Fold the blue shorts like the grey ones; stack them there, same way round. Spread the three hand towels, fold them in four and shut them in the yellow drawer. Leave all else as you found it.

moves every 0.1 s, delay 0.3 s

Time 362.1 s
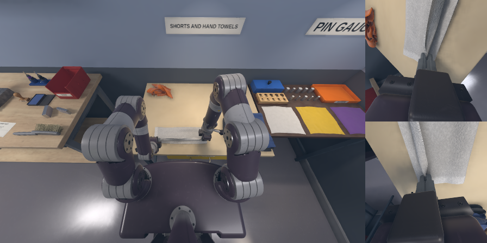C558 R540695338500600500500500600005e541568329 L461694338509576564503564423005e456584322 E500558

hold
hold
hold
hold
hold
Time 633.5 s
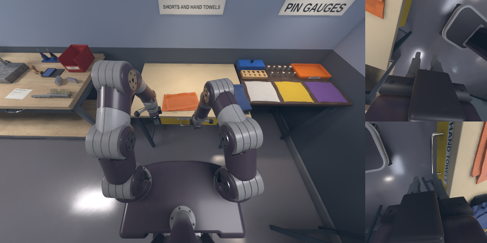C558 R526694366494597524491475596036e534572329 L461667358500600500529500404030e459551319 E500558

R505486495496499499500 L507503497500506500500
R505485495496499499500 L507503497500506500500
R505485495496499499500 L506503497500506500500
R506486494496499499500 L506503497501506499500
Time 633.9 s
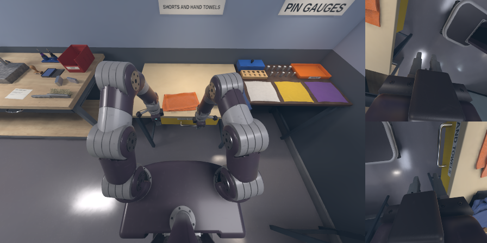C558 R531687362497599513488487598036e537566327 L464669357500600500519500402025e460552320 E500558

R505486494496499499500 L506503497501506499497
R505485494496499499500 L506503497500506500500
R505485494496499499500 L505503497500506500500
R505485493496499499500 L505502497500505500500
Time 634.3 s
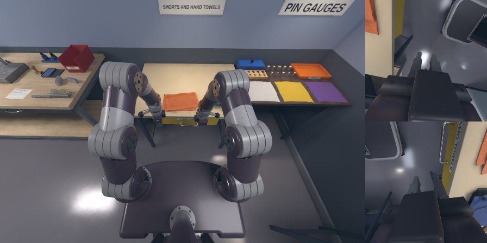C558 R533681360498600507486492599036e539561325 L466670356500600500511500401025e462553321 E500558

R505486493496499499500 L505502497500504500500
R503490495
hold
hold
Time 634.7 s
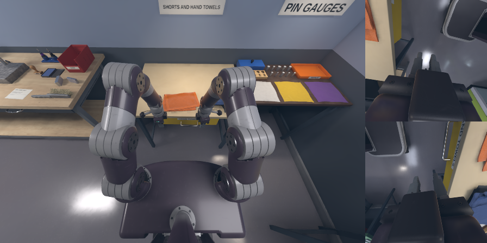C558 R535675358499600502485498599036e540557322 L468672355500600500502500400022e463553321 E500558

hold
hold
hold
B507500500
B518500500
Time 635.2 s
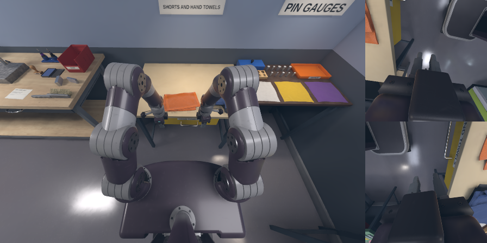C558 R536673357500600500484500599036e541555321 L469672355500600500500500400022e464554321 E500558

B531499500
B542499500
B552498500
B558498499
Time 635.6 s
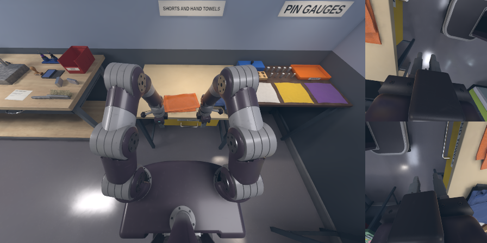C557 R536672358500600500484500599036e541555322 L469672356500600500500500400022e464554322 E500558

B560498499
B560499500
B556499500
B550499500
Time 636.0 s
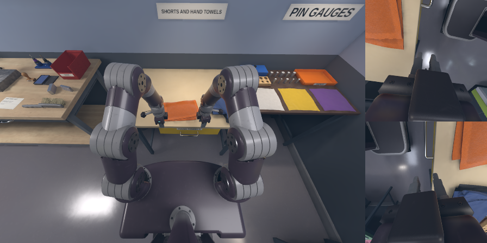C558 R536673357500600500484500599036e541555318 L469672355500600500500500400022e464554318 E500558

B540499500
B530499500
B518499500
hold
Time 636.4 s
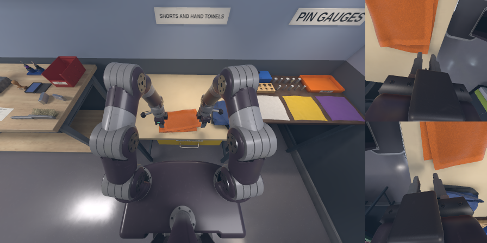C558 R536673356500600499484501599036e541555317 L469673354500600500500500400022e464554317 E500558

hold
hold
hold
hold
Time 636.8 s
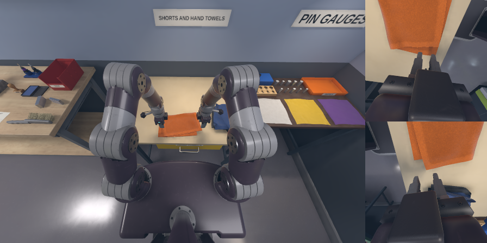C558 R535673356500600499484501599036e541555320 L469672354500600500500500400022e464553320 E500558

hold
hold
hold
R499505500502499500500
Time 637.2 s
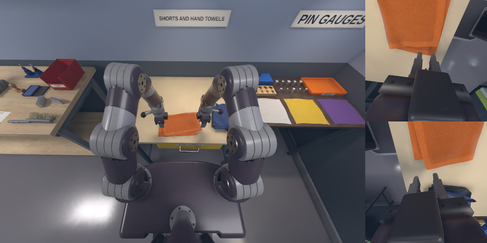C558 R536673357500600500484500599036e541555321 L469672355500600500500500400022e464554321 E500558

R497513503504499501500
R496521505505498501500
R496525505506498501500
R496528503506498501500
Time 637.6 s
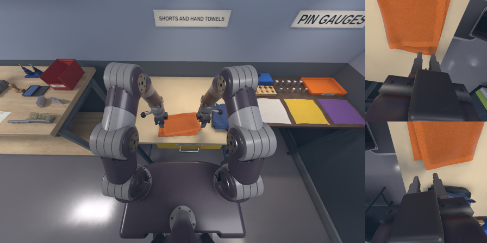C558 R535674357500600501484499599036e541556322 L469672355500600500500500400022e464554321 E500558

R497526503505499501500
R499522502
R500517501
R500509500501500500500
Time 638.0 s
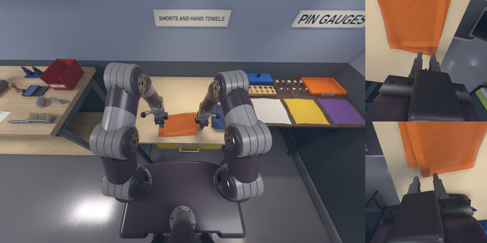C558 R534685359498600508481491598036e539563326 L469672355500600500500500400022e464554321 E500558

hold
hold
hold
R500500499
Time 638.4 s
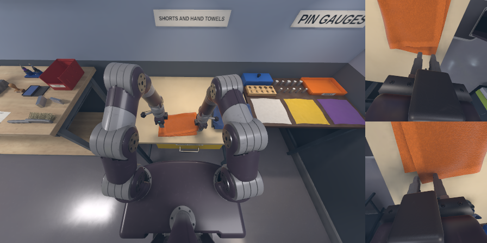C558 R533691360498599510481490598036e539569329 L469672355500600500500500400022e464554321 E500558

R500502499
R500504499
R500505499
R500505500
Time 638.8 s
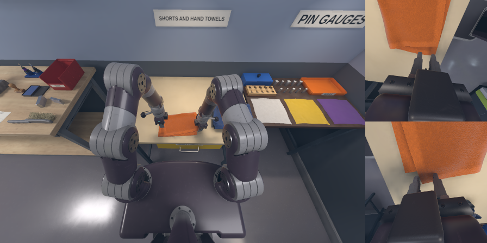C558 R533692360498599510481490598036e539569329 L469672355500600500500500400022e464554321 E500558

R500505500
R500505499
R500499499
hold
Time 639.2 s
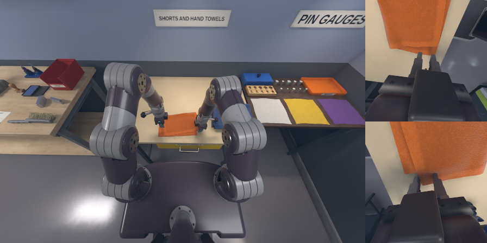C558 R533694360498599510481490598036e538571330 L469672355500600500500500400022e464554321 E500558

hold
R500499499
hold
hold
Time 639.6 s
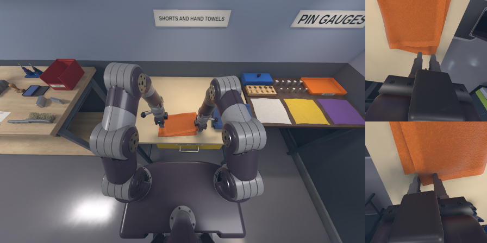C558 R533694360498599510481490598036e538571330 L469672355500600500500500400022e464554321 E500558

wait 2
R500500499
hold
R500501499
R500500499500500500490
R500500499500500500490
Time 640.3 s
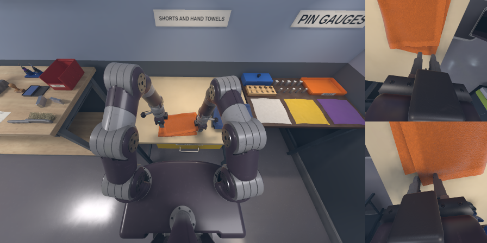C558 R533694360498599510481490598036e538571330 L469672355500600500500500400022e464554321 E500558

R501500499500500500490
hold
hold
R500500499
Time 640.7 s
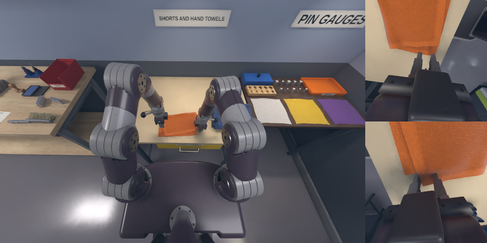C558 R533694360498599510481490598036e538571330 L469672355500600500500500400022e464554321 E500558

hold
R500501499
R500501499500500500491
R500500499
hold
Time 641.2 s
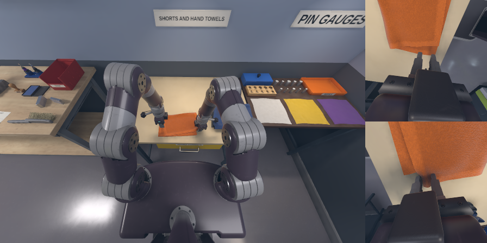C558 R533694360498599510481489598026e538571330 L469672355500600500500500400022e464554321 E500558

R501501498500500500503
R501501498500500500493
hold
R501500499499500499490
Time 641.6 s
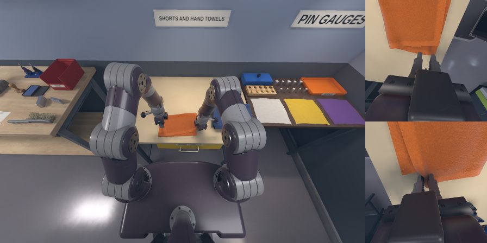C558 R533694360498599511481489598017e538571330 L469672355500600500500500400022e464554321 E500558

hold
R500501499500500500495
R500501499500500500495
hold
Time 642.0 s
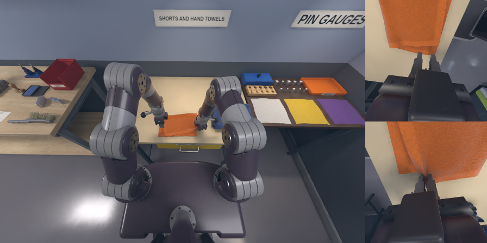C558 R534694360498599510481489598011e538571330 L469672355500600500500500400022e464554321 E500558

R501501499
hold
R501500499500500500490
hold
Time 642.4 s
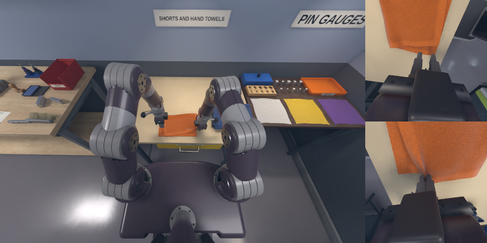C558 R533694360498599510481489598005e538571330 L469672355500600500500500400022e464554321 E500558

hold
hold
hold
R500501499
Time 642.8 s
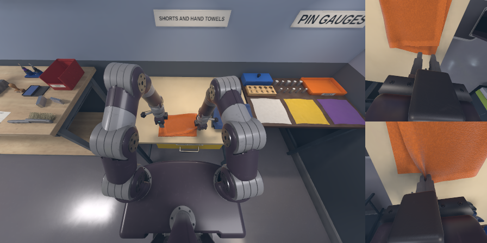C558 R534694360498599510481489598005e539571330 L469672355500600500500500400022e464554321 E500558

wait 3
R500495500498500500500
R500489501496500499500
R498482504495501499500
R496478505494501499500
R495476507494501499500
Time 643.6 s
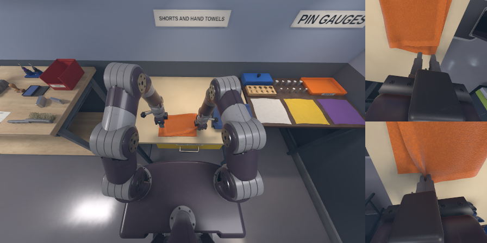C558 R534694360498600509481490598005e539571330 L469672355500600500500500400022e464554321 E500558

R494476509496502499500
R492476511498503499500
R489476513499503500500
R488479512499503500500
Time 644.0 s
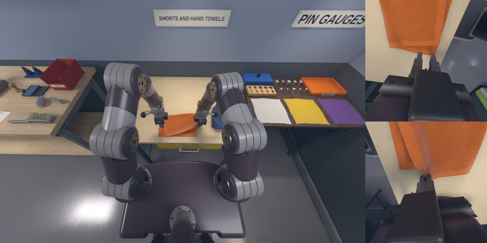C558 R532686362499600502482498598004e538566329 L469672355500600500500500400022e464554321 E500558

R486483510500503500500
R483490505500504500500
R481496499500504500500
R483502491500504501500
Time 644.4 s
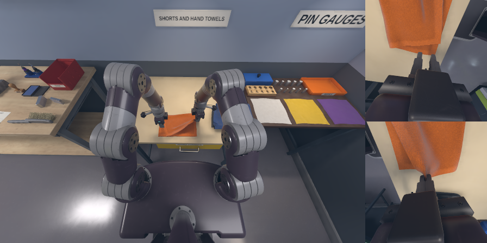C558 R528676368500600500487500599004e536563327 L469672355500600500500500400022e464554321 E500558

R488507486500504501500
R495512483
R502516483
R505519483
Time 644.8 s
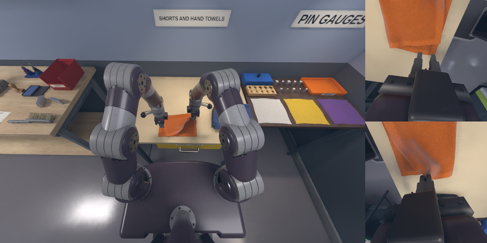C558 R521674368500600500492500600004e532562326 L469672355500600500500500400022e464554321 E500558

R506520483
R506519483
R506518484
R505515487
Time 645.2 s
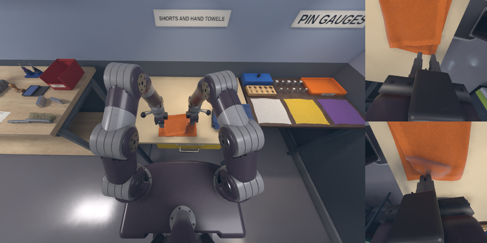C558 R521681361500600500494500600004e531564326 L469672355500600500500500400022e464554321 E500558

R504511490
R502505494
R501501497
hold
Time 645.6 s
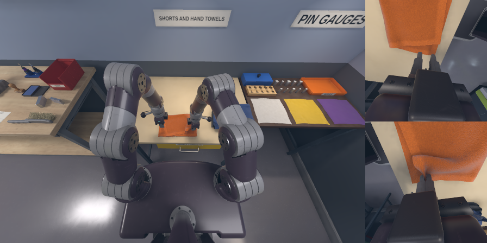C558 R523689355500600500494500600004e531568327 L469672355500600500500500400022e464554321 E500558

hold
R500500498500501500500 L505505498500500500497
R500500497500502500500 L510511497500500500495
R500500495500503500500 L514518497
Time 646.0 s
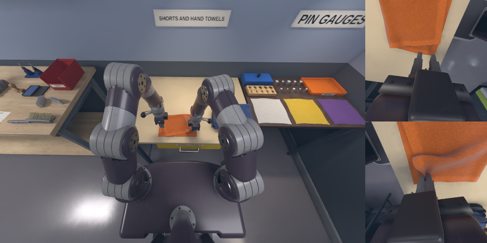C558 R523690354500600500494500600004e531568327 L469672355500600500500500400022e464554321 E500558

R500500494500504500500 L516523497
R500501494 L515526496
R499501494500503500500 L514526496
R499501495 L510522497
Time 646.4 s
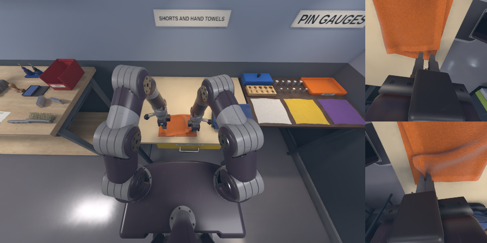C558 R523690353500600500497500600004e531568327 L474678354500600500500500400017e467557323 E500558

R500501495 L507517498
L504509498
R500499498500501500500
hold
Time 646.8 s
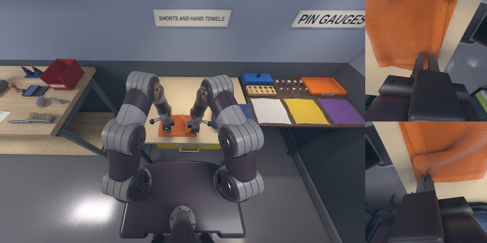C558 R523691351500600500500500600004e530568327 L479689353500600500500500400017e472565328 E500558

hold
hold
hold
R500501499
R500503499
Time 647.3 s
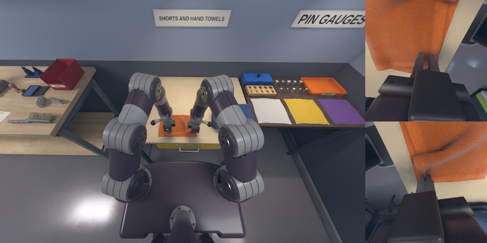C558 R523691350500600500500500600004e530568327 L479690353500600500500500400017e473567329 E500558

R500505499
R500505499
R500505499
R500505499
R500499499
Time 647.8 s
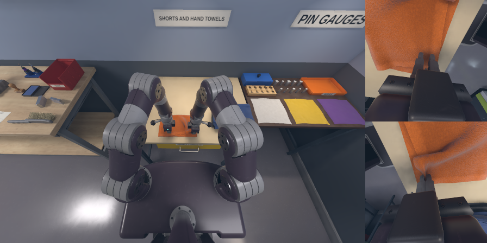C558 R523693350500600500500500600004e530569327 L479690353500600500500500400017e473567329 E500558

hold
hold
hold
hold
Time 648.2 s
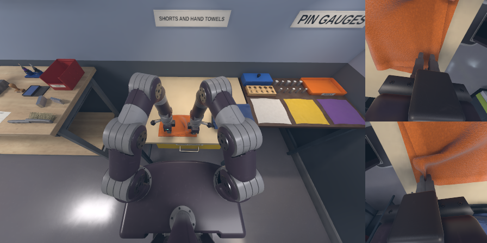C558 R523693351500600501500499600004e530570328 L479690353500600500500500400017e473567329 E500558

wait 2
L500501499
L500503499
L500505499
L500506499
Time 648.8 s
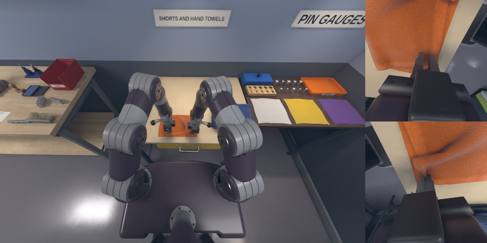C558 R523693350500600500500500600004e530570328 L479690353500600500500500400017e473567329 E500558

L500506499
L500505499
R500499499 L500499499
hold
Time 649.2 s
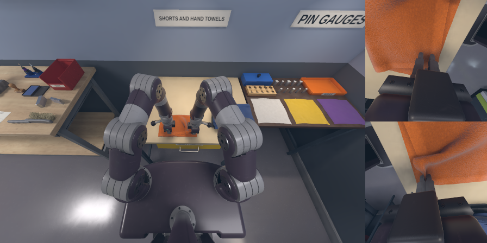C558 R523693350500600500500500600004e530570327 L479692353500600500500500400017e473569330 E500558

hold
hold
hold
hold
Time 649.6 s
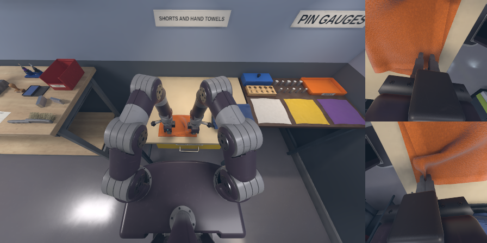C558 R523693351500600500500500600004e530570327 L479693353500600500500500400017e473569330 E500558

hold
L498499500
L496500500
L493500500
L491500499
L489499499
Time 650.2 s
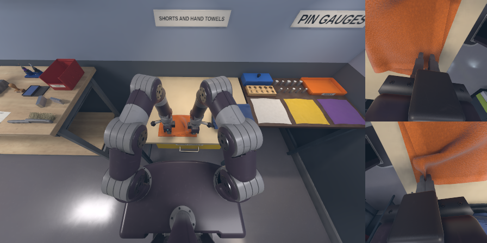C558 R523693350500600500500500600004e530570327 L479693353500600500500500400017e473569330 E500558

L489500499
L489500500
L490500500
L490500499
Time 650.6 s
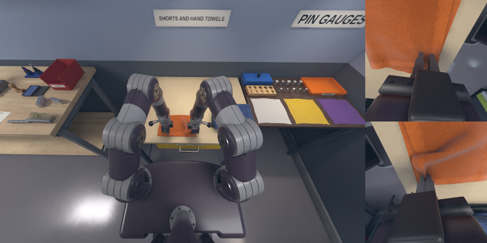C558 R523693350500600500500500600004e530570327 L475693353500600500500500400017e470569330 E500558

L489500499
L489499499
L489500500
L491500500
